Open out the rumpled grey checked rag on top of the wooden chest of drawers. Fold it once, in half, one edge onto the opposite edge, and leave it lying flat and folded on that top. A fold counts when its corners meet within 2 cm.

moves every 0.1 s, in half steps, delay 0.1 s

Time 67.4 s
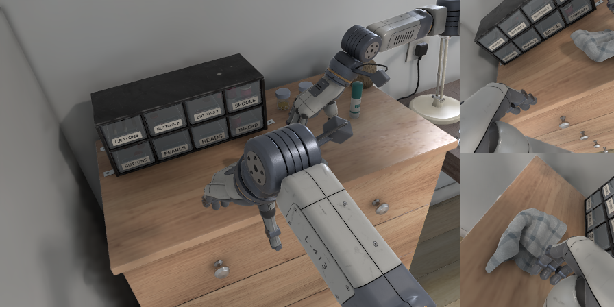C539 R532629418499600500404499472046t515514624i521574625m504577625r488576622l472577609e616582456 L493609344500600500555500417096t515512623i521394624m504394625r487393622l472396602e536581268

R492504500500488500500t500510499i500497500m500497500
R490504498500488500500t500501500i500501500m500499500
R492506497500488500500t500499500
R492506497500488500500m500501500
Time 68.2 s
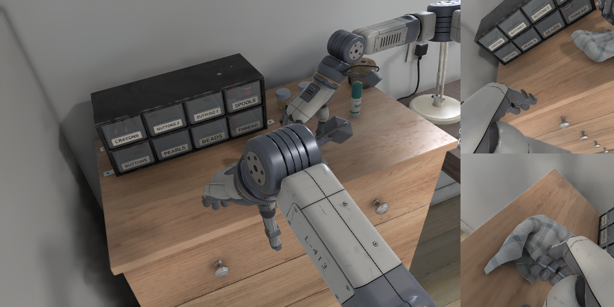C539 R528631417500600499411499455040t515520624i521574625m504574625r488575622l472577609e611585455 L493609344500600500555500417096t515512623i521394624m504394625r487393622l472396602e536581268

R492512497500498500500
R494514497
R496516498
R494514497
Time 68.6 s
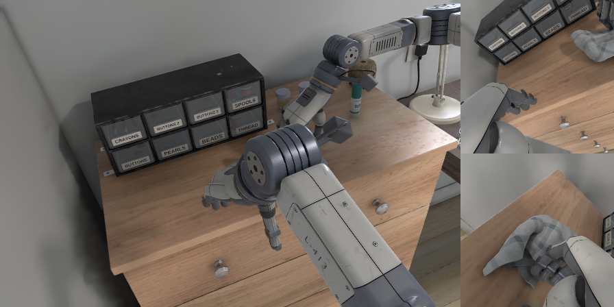C539 R526634416500600499411500454040t515520624i521574625m504574625r488575622l472577609e609587455 L493609344500600500555500417096t515512623i521394624m504394625r487393622l472396602e536581268

R490510495
R485504492
R483500491
R482500492
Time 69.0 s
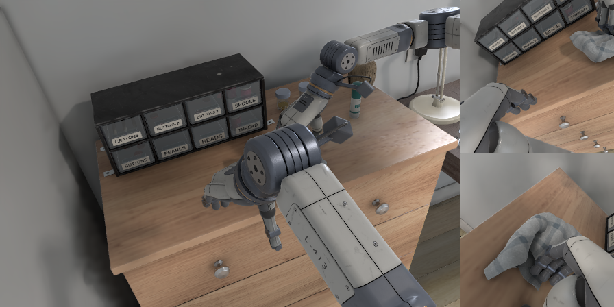C539 R524636415500600499411500454040t515520624i521574625m504574625r488575622l472577609e607588454 L493609344500600500555500417096t515512623i521394624m504394625r487393622l472396602e536581268

R486500494
R492500497
R497500497
R499500499
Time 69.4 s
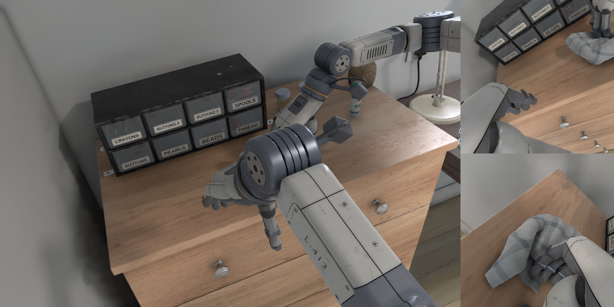C539 R521636414500600500411500454040t515520624i521574625m504574625r488575622l472577609e604589453 L493609344500600500555500417096t515512623i521394624m504394625r487393622l472396602e536581268

hold
hold
hold
L498502507t500497501i500503501m500504500r500504500l500502501
L495504518t500489501i500512501m500512500r500512500l500509505
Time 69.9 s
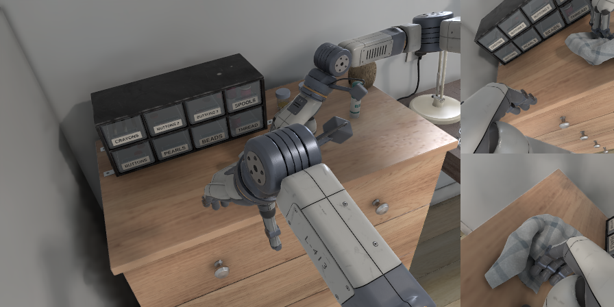C539 R521636413500600499411499454040t515520624i521574625m504574625r488575622l472577609e604589453 L493609344500600500555500417096t515512623i521394624m504394625r487393622l472396602e536581268

L491506534500502500500t500488501m500512500r500512500l500508504
L489510546501504501500t500487500i500512500m500512500r500512500l500507503
L488516555501504501500t500489500i500510500m500512500r500512500l501511503
L488518560500504500500t500488500i500512500m500512500r500512500l500513502
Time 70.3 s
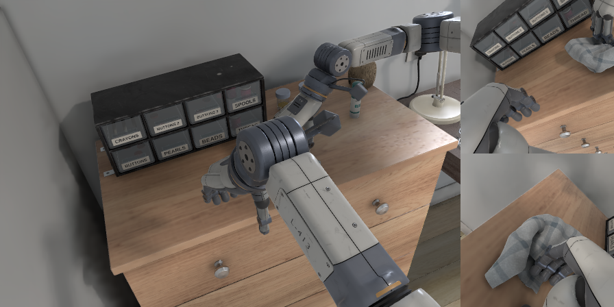C539 R521636413500600500411499454040t515520624i521574625m504574625r488575622l472577609e604589453 L491611353500600500554500416074t515498624i521409625m504408625r488408622l473407608e533581274

L490520562500504500500t500486500i500511500m500512500r500512500l500512501
L490522562t500488500i500511500m500511500r500511500
L491522561501502501500t500496500i500502500m500501500r500505500
L494524561t501487498i500507499m500504499r500504500l500502499
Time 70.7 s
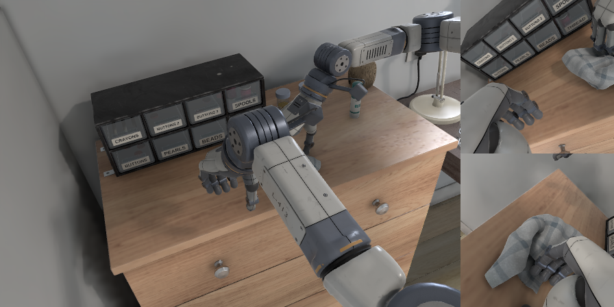C539 R521636413500600500411499454040t515520624i521574625m504574625r488575622l472577609e604589453 L489615366500600500552500414045t515483624i521423626m504423625r488423622l473421610e530583285

L497526558t500499500i500503500m500501500
L497524552t501487498i500510499m500506499
L499524548t499504500i500499500m500502500
L499524542t499504500i500498500
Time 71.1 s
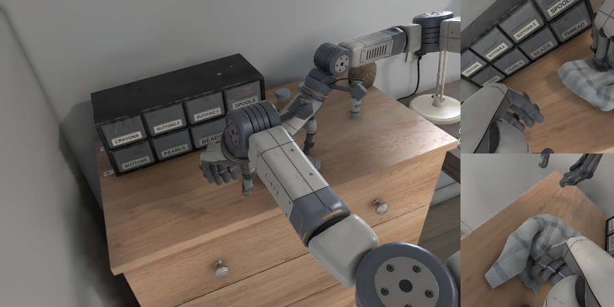C539 R521636413500600500411499454040t515520624i521574625m504574625r488575622l472577609e604589453 L488621378500600500551500414032t516475624i521429625m504426625r488425622l473423609e529585297

L500526541t499507501
L499526540e502502537
L502528540
L502526540
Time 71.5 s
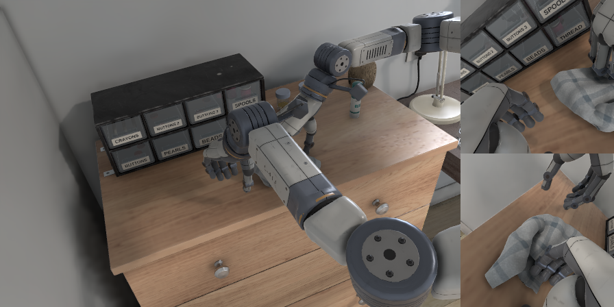C539 R521636413500600500411499454040t515520624i521574625m504574625r488575622l472577609e604589453 L488626387500600500551500414040t515481624i521426625m504426625r488425622l473423609e529586305

L503526538
L506522536
L511516526
L514510517
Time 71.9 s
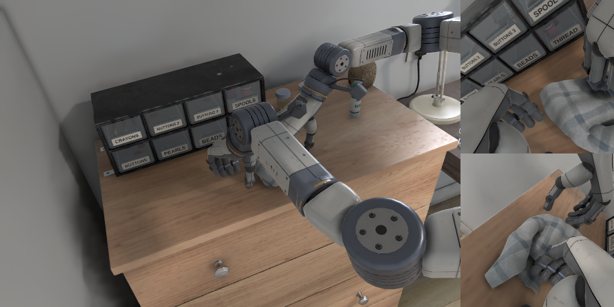C539 R521636413500600500411499454040t515520624i521574625m504574625r488575622l472577609e604589453 L489632395500600500551500414040t515481624i521426625m504426625r488425622l473423609e531587313

R499498499 L512506510
R494498497 L510502507
R490500495 L507500504
R489500494 L504500502
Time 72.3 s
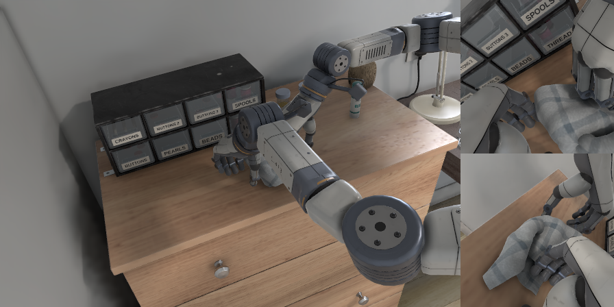C539 R520636413500600499411499454040t515520624i521574625m504574625r488575622l472577609e603590453 L491633397500600501551501414040t515481624i521426625m504426625r488425622l473423609e531588315

R487500493
R487500493e487496498 L500500500
R490500495
R493500496
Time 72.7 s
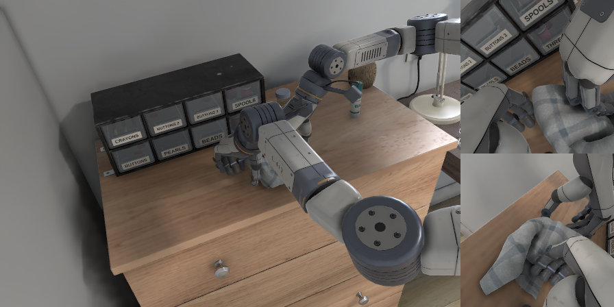C539 R518636411500600500411500454040t515520624i521574625m504574625r488575622l472577609e600590452 L491633397500600500551501414040t515481624i521426625m504426625r488425622l473423609e531589315

R497500497
hold
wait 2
R496500498 L503500500
R492500497 L504500502
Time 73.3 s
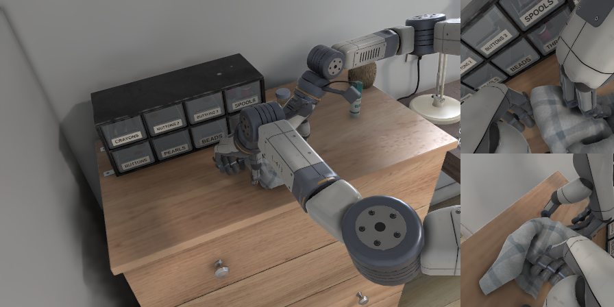C539 R517636411500600500411499454040t515520624i521574625m504574625r488575622l472577609e599590452 L491633397500600501551501414040t515481624i521426625m504426625r488425622l473423609e531589315

R489500497 L504500502
R492502497 L503500503
L503500503
R499500499
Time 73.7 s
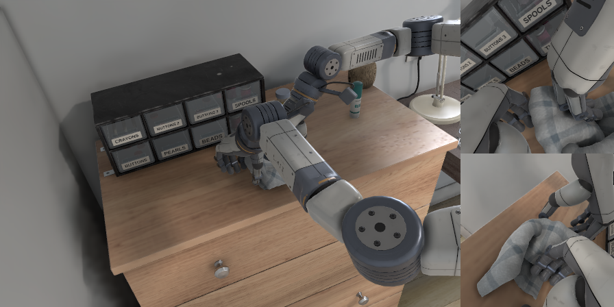C539 R515636410500600500411500454040t515520624i521574625m504574625r488575622l472577609e597590451 L492633398500600501551501414040t515481624i521426625m504426625r488425622l473423609e531589315

hold
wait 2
R500502500
R500506500
R500508500
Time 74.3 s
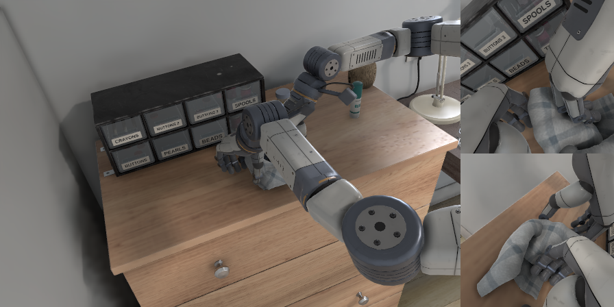C539 R515636410500600500411499454040t515520624i521574625m504574625r488575622l472577609e597590451 L492633398500600501551501414040t515481624i521426625m504426625r488425622l473423609e531589315

R500508500t500505500i500495500m500495500r500495500l500495500
hold
Rt500505500r500495500l500495500
Rt500504500i500495500m500495500r500494500l500495500
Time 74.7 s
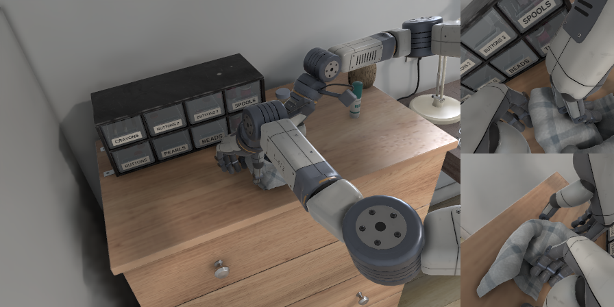C539 R515637410499600499411499454033t515523624i521571625m504571625r488571622l472573609e597591451 L492632398500600501551501414040t515481624i521426625m504426625r488425622l473423609e531589315

Rt500504500r500495500l500495500
Rt500504500i500495500m500495500r500494500l500495500
Rt500504500i500495500m500495500r500494500l500495500
Rt500504500i500495500m500495500r500494500l500495500
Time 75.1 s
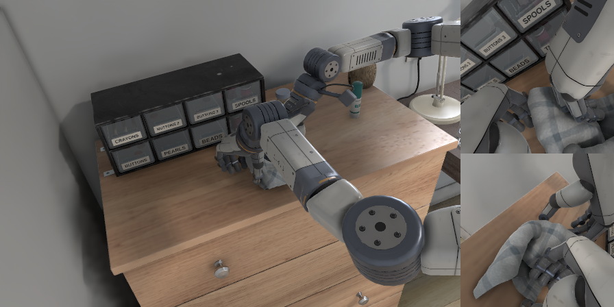C539 R515637410499600499411498454025t515527624i521567625m504566625r488565622l472567609e597591451 L492633398500600501551501414040t515481624i521426625m504426625r488425622l473423609e531589315

Rt500504500i500495500m500495500r500494500l500495500
Rt500504500i500495500m500495500r500494500l500495500
Rt500505500i500495500m500495500r500494500l500495500
R503510503t500505500i500495500m500495500r500494500l500495500
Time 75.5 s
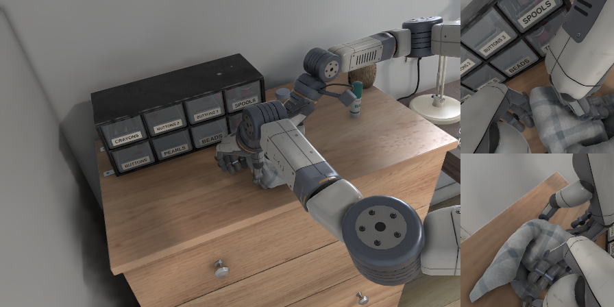C539 R515637410499600499411498454015t515531624i521562625m504560625r488558622l472561609e597591451 L492633398500600501551501414040t515481624i521426625m504426625r488425622l473423609e531589315

Rt500505500i500495500m500495500r500494500l501495500
Rt500505500i500495500m500495500r500494500l501495500
Rt500505500i500495500m500495500r500495499l500495500
R504510502t500505500i500495500m500495500l500495500
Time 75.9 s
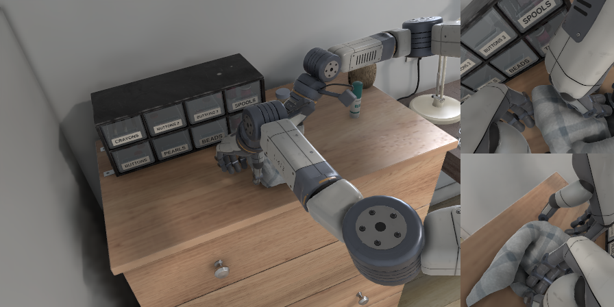C539 R515637410498600499411498454003t515537625i521556626m504554625r488550622l473555609e597591451 L492632398500600501551501414040t515481624i521426625m504426625r488425622l473423609e531589315

Rt500506500i500494500m500495500l500496500
Rt500507500i500494499m500495500
Ri500494498
Rt500509497m500497498l500499500
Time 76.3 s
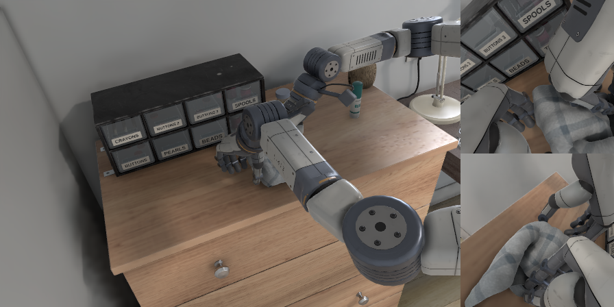C539 R515636410498600499411498454000t515539626i521552626m504550626r488547621l472550609e597591451 L492632398500600501551501414040t515481624i521426625m504426625r488425622l473423609e531589315

Rt500515495i499491496m500495497
Rt500516495
R501510501m500495498
R501508501i499494498
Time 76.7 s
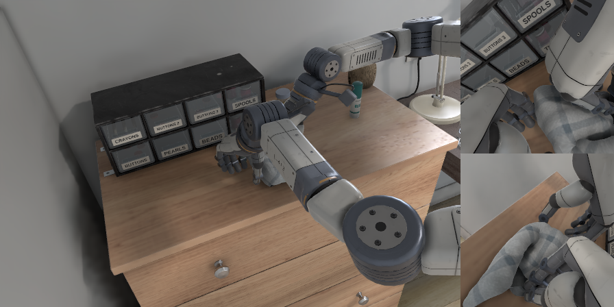C539 R515636410499600499411499454000t515541626i522548625m504549626r488547621l472549609e597591451 L493632398500600501551501414040t515481624i521426625m504426625r488425622l473423609e531589315

hold
hold
hold
hold
hold
